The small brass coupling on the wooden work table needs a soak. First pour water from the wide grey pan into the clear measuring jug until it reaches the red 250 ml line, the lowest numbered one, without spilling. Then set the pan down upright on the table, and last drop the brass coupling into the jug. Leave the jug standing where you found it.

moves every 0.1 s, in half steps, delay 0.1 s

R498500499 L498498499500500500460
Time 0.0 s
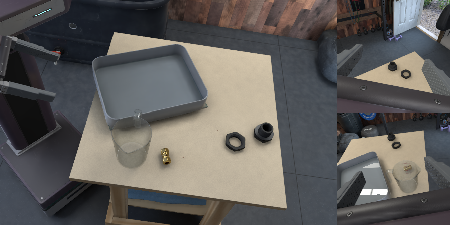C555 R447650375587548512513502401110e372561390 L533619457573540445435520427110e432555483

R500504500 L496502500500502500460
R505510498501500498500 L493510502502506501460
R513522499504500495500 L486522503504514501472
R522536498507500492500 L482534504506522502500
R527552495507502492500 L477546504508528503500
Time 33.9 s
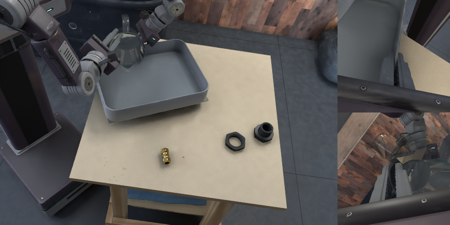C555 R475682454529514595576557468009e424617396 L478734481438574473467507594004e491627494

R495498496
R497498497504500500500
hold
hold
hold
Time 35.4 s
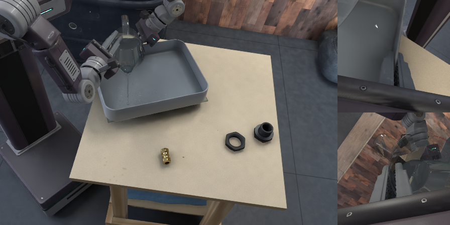C555 R475683452529508595575560472009e424622395 L478734481436572473467506594004e491628494

L500496500496500492500
hold
R495494502497500497500
R495492507492500497500 L496494499495500502500
R497492509490500498500
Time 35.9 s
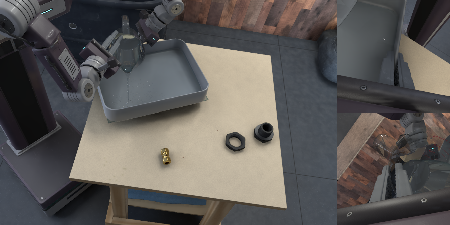C555 R475683452529510595575559471009e424621395 L478734481437573473467507594004e491627494

R495492509491500497500 L500498500496500494500
R493492506492500497500
R494492504494500498500
R495494502 L494492498
hold
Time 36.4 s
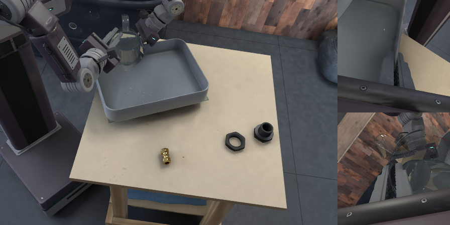C555 R474682454530518594576556465009e424614397 L478734481437573472467508594004e491627494

hold
L500496500498500495500
hold
R494494500501500498500
R496496499
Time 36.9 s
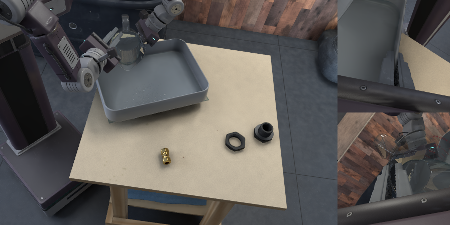C555 R474682454529518594576556465009e423614397 L478734481438574473467507594004e491626494

R497498497507500498500 L498496499496500500500
R496498494511500500500 L500498500497500497500
R496500492513500500500
R496498492511500500500
R496500494511500500500
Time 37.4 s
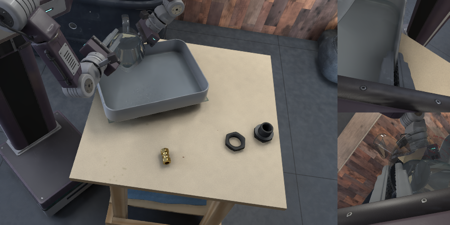C555 R475683453529511595575559470009e424620396 L478734481438574473467507594004e491627494

R496498494509500499500
R497498497507500498500
R497498497504500500500
R497498497504500500500 L500496500
R494496498
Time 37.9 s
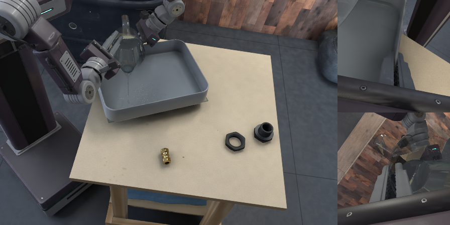C555 R475683452529507596575560473009e424624395 L478734481438573473467507594004e491627494

hold
hold
hold
hold
hold
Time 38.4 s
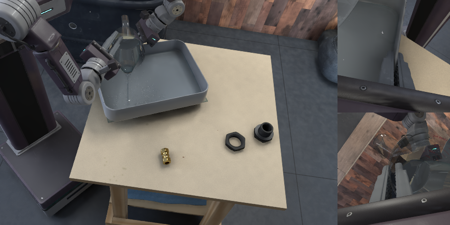C555 R475683452529507596575560473009e424624395 L478734481437573473467507594004e491627494

hold
hold
hold
hold
hold
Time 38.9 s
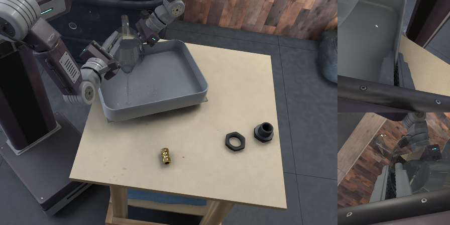C555 R475683452529507596575560473009e424624395 L478734481436572473467507594004e491628494

hold
R496494500501500498500
R494494504496500499500
R495492507491500497500
R497492509488500498500
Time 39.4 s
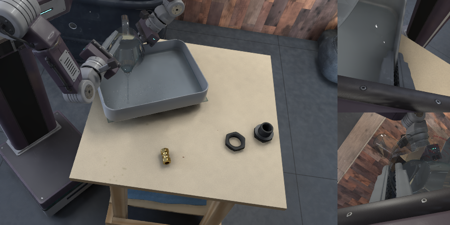C555 R475683452529510595575559471009e424621396 L478734481436572473467507594004e491628494

R495492509488500498500 L500496500496500492500
R493492508491500497500
R493492506492500497500
hold
hold
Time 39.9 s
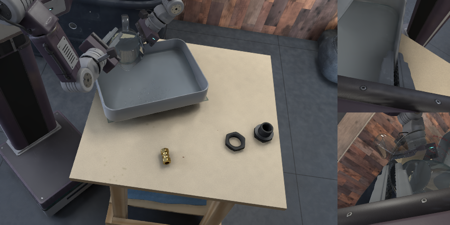C555 R474682454529519594576555465009e423614397 L478734481437573473467507594004e491627494

hold
hold
hold
hold
L498494499496500500500
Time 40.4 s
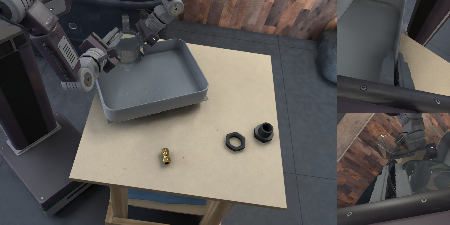C555 R474682454529518594576555465009e423614397 L478734481438573473467507594004e491627494

R496494499
hold
L498496499
hold
hold
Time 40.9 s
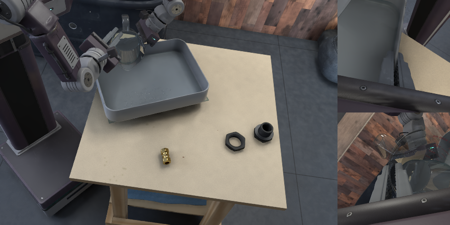C555 R475682454529518594576555465009e423614397 L478734481438574473467507594004e491626494

R495496502499500497500
R497496503497500497500
R496494505494500498500
R494494504490500498500
R496494499484500496500
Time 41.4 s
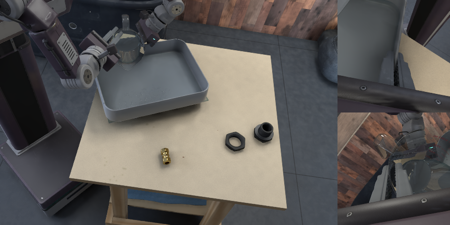C555 R475682455530522593576554463009e423612398 L478734481438574473467507594004e491627494

R496494492480500497500
R500494477478502496500
R504496461478504496500
R507498445478506496500
R509498435478506496500
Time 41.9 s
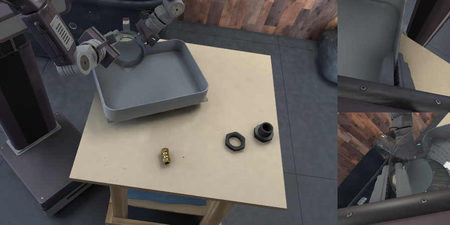C555 R476682449532540586576543451009e420601398 L478734481438573473467507594004e491627494

R509498429476506495500
R510498427475506497500
R509498429475508497500
R511500429475508497500
R510502427475506497500
